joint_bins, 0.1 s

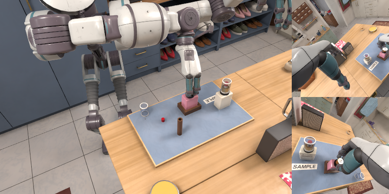R joints 152 -20 -92 89 -98 97 -65, 518 418 1004, -1 -1 -100, 99 -14 0, 22, tips 21 38 153, 34 79 154, 9 80 155. L joints -32 84 121 96 93 -106 1, 456 700 1233, 0 0 -100, -100 0 0, 119, tips 21 14 152, 30 -130 154, 6 -130 154. Torso joints 286. Camera 1145 214 1606, -71 3 -70, 13 99 -8

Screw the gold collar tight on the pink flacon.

124 137 130 138 119 110 101 58 128 128 128 127 128 128 128 128 128 128 128 128 128 128 128 128 255 128 128 128 128 128 128 128 128 128 128
